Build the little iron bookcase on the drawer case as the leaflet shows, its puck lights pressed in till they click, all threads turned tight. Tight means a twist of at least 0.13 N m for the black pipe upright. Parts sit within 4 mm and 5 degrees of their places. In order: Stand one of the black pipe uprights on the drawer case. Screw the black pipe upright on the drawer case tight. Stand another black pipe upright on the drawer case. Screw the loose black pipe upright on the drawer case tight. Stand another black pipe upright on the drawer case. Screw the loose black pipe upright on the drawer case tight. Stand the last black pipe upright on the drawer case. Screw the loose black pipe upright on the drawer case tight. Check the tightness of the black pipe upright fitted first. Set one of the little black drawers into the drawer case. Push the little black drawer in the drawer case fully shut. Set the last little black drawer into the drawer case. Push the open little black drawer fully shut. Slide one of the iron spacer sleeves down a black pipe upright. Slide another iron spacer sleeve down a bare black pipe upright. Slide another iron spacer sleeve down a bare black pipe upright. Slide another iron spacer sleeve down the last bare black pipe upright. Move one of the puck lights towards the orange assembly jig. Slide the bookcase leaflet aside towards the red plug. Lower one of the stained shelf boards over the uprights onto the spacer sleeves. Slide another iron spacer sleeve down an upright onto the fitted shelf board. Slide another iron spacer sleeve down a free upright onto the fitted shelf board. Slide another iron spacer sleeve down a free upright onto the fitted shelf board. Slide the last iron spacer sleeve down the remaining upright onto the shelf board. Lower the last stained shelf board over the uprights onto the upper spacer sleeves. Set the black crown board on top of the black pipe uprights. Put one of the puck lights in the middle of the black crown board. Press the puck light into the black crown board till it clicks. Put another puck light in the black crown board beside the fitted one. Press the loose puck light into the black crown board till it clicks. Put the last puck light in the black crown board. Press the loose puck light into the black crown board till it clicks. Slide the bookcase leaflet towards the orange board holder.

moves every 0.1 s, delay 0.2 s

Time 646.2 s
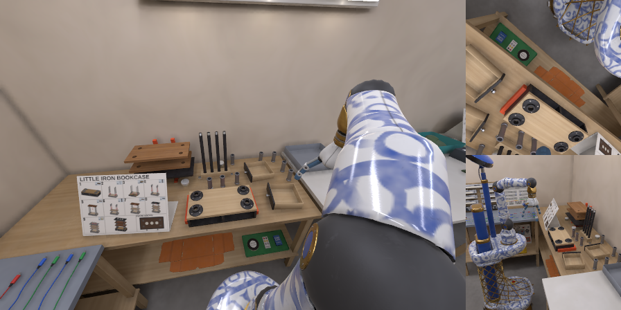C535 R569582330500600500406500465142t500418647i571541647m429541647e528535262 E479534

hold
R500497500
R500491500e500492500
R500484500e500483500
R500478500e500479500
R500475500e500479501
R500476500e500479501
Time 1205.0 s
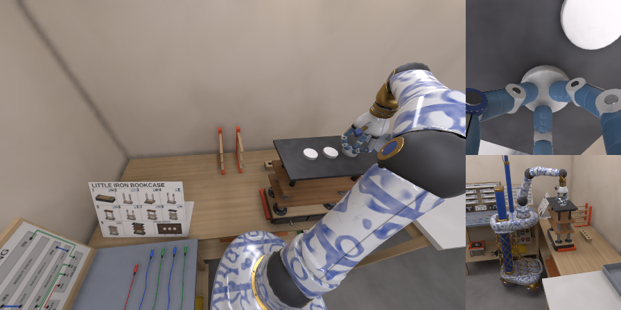C546 R615598357502600503493497600015t500486644i513507645m485508645e570541288 E494546

R500513501t500476507i518511506m486509505
R501508501498500502500t500468506i525515505m480512504
R501500501497500502500t500460504i531519503m473517503
R500488503498499501500t500466500i532519500m472517500
R495475506499497501500t500501497i515509499m488507499
R483477514500491500500t500514498i494497498m505497498
R472488525500485500500t500516499i487492499m511493499
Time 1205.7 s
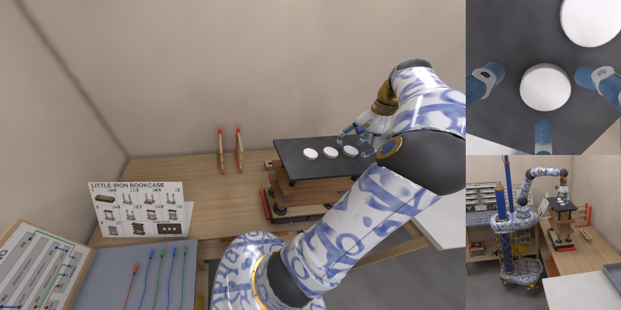C546 R614595357500600500493500600079t500448649i540523649m462522649e571543289 E494546

R464496531500482500500i488493499
R462500532500482500500m505497500
R462502531500482500500t500502500e498508519
R462503532500481500500
R463503531501481500500
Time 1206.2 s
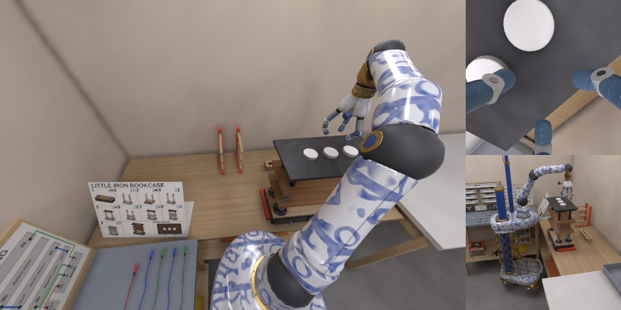C546 R599589370500600500467500594059t500463647i532519647m468519647e569545297 E494546

R461503530501481501500
R460503528500481501500
R461504526500482500500
R459505524501481500500
R457505522501481500500
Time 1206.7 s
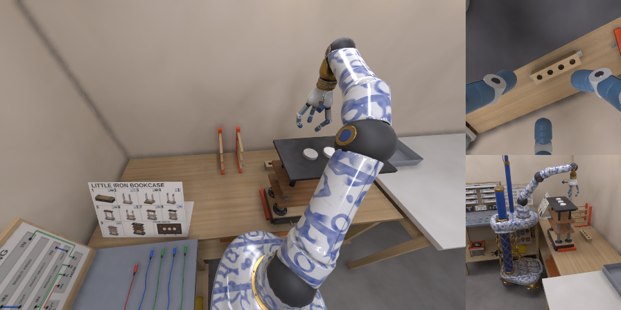C546 R578591386500600499436500577056t500464647i531518646m469518647e565551310 E494546

R456506519501481500500
R455507516501482501500
R454506513500482501500
R453507511500481500500
R452509508501481500500
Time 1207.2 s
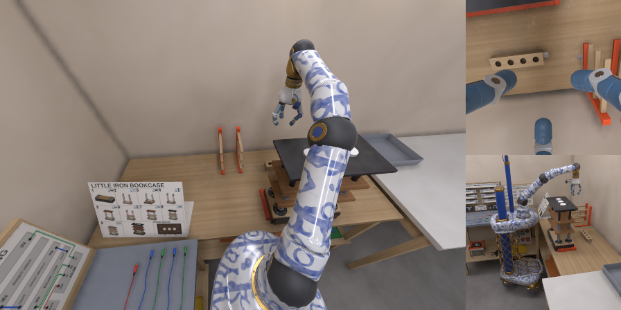C546 R555594397500600500413500550056t500464647i531518646m469518647e556556320 E494546

R450509505501481500500
R449509502500481501500
R448510501500481501500
R448511499500482500500e482505507
R448510498500482500500e480508508
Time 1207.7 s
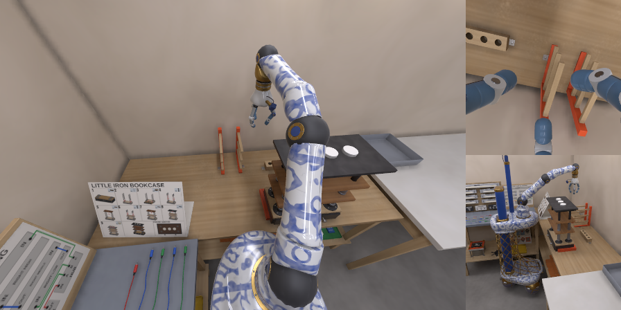C546 R528598401500600500401500516056t500464647i531518646m469518647e545558326 E494546

R447511498500481501500
R448511496501481501500
R451511494501482501500
R452511492500481501500
R453512491500481500500
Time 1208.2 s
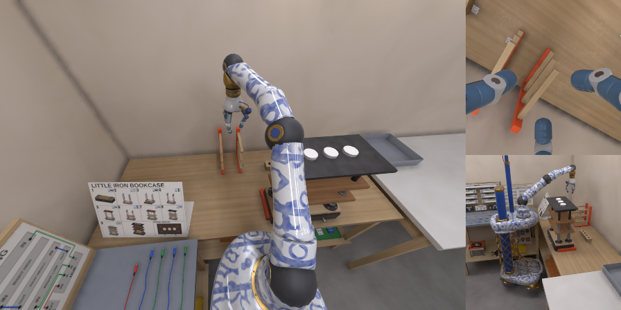C546 R499605400500600500402500480056t500464647i531518646m469518647e533562329 E494546

R455512489500481500500
R458512486500482501500
R460513484500482501500
R461512482501481501500
R461512480501481501500
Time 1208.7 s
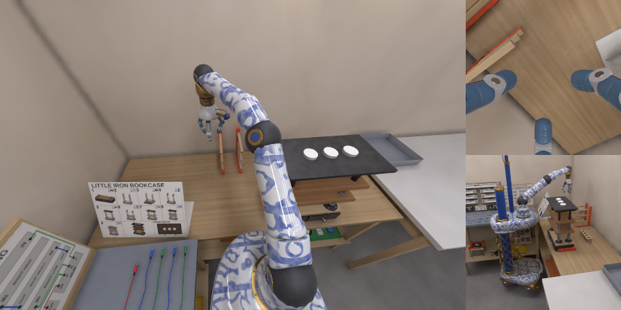C546 R474611395500600499415500447056t500464647i531518646m469518647e521566331 E494546

R464512479500482500500e488505500
R465514478500481500500e488506500
R467514476500481501500
R468513473500481501500
R469513472500482501500
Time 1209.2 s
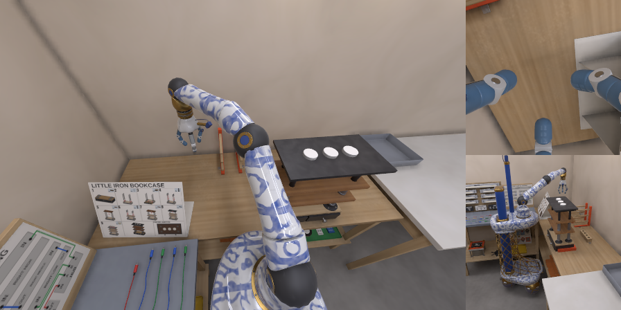C546 R454619384500600500439500421056t500464647i531518646m469518647e513568330 E494546

R469514472500482500500
R470514472500481500500
R470514471500481500500
R470514471500482501500
R471514472499482501500
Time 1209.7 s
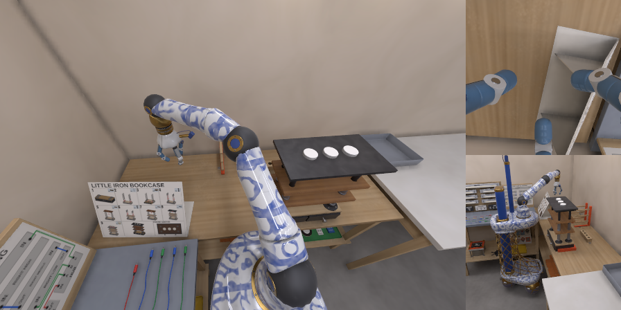C546 R436626369500600500471500404056t500464647i531518646m469518647e506569328 E494546

R477511478499485501500
R484507486500490500500
R493503493
R498501497
R500500500500500501500
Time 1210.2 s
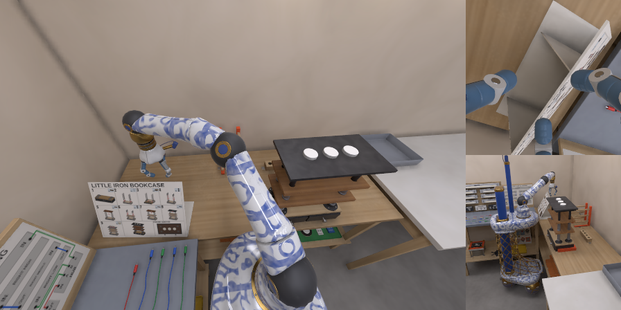C546 R423633356500600500500500400056t500464647i531518646m469518647e498572326 E494546

hold
hold
R501503498
R501507495
R500512492
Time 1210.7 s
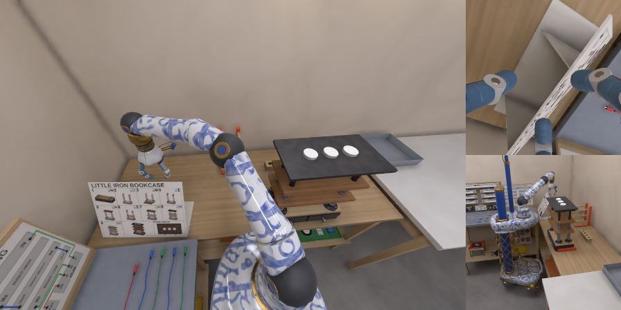C546 R422633356500600500501500400056t500464647i531518646m469518647e498572325 E494546

R500517489
R500520488
R500520489e502504505
R500518494
R501514500500500500500
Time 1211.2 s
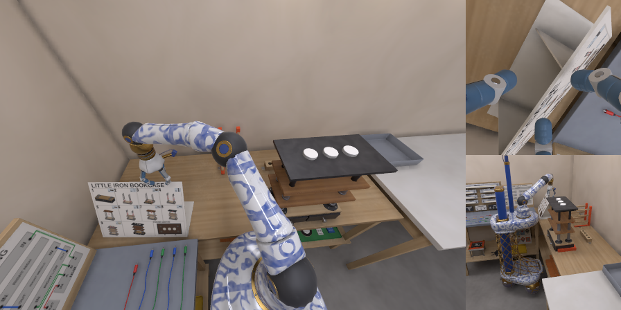C546 R422641351500600500501500400056t500464647i531518646m469518647e499571326 E494546

R501510502
R500506502
hold
Ri500499500
R500500501
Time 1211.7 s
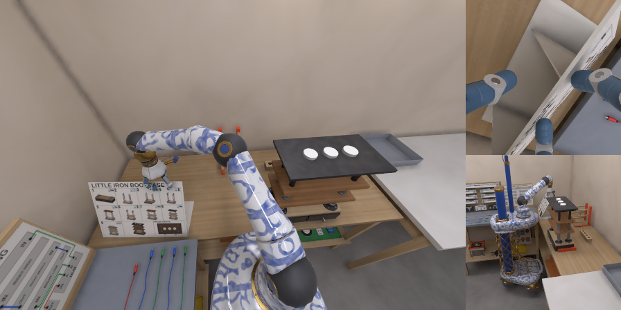C546 R422648350500600500501500400056t500464647i531519646m469519647e500574328 E494546

hold
Rm499498499
Rt500512499
Rt500517500i500499500
Rt500524494
Rt500525492
Rt500524489
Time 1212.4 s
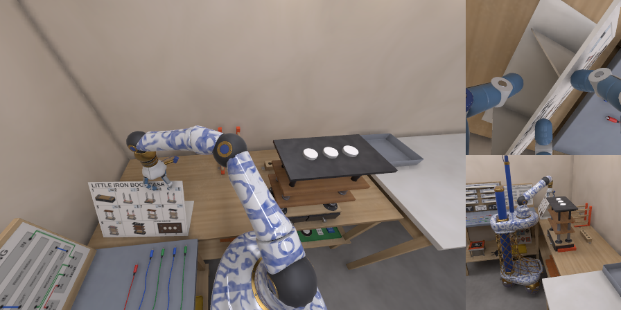C546 R422648350500600500501500400050t500474647i531518646m469518646e500574328 E494546

Rt500521490
Rt500520489
Rt500519490i500497500
Rt500519489m500495500
Rt500520487
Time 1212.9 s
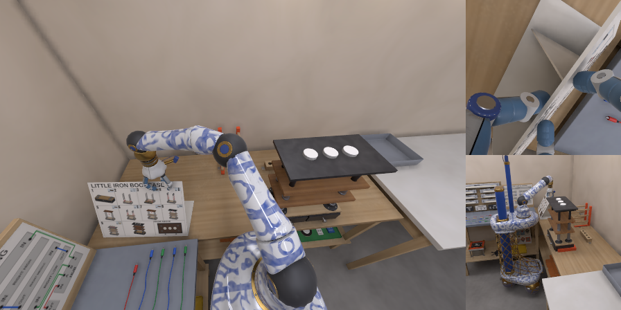C546 R422648351500600500501500400035t500500640i531522646m469522646e500574328 E494546

Rt500520486i500492500m500492500
Rt500518486
hold
R501502499
R507501500
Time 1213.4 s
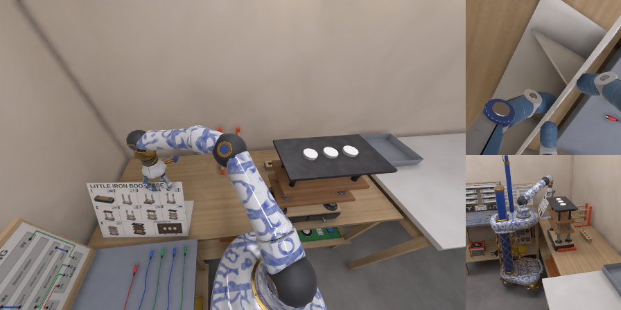C546 R422647351500600499501499400041t500505642i531525646m469525646e500574328 E494546

R515499501
R528496503
R538494504
R544495505
R545497506
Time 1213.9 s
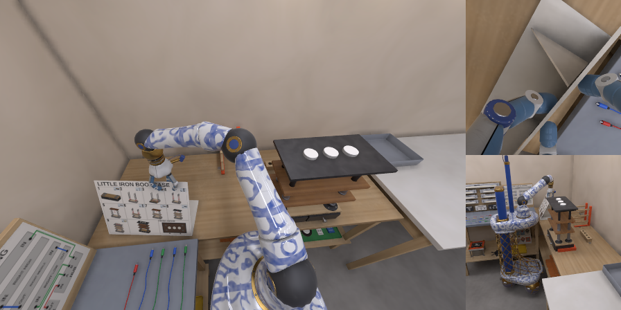C546 R431646351500600499501499400042t500506641i531527647m468525646e506570329 E494546

R546499506e538485498
R545499506e537487497
R545499506e536487494
R546499506
R545500506
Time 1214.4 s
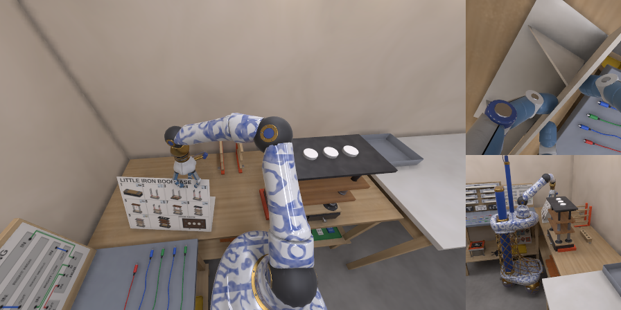C546 R455646354500600500500500400042t500507641i531527647m468524646e527561328 E494546

R545500506
R545500506
R545499506
R545499506
R544500506
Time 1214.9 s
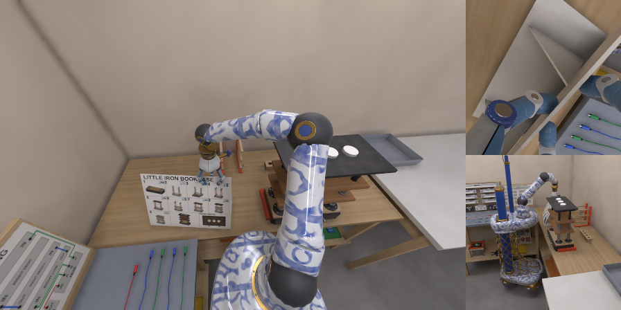C546 R480646358500600499500499400042t500507641i530528647m468524646e545555322 E494546

R539503505
R534505504e521499491
R524505503
R515504503
R507503501
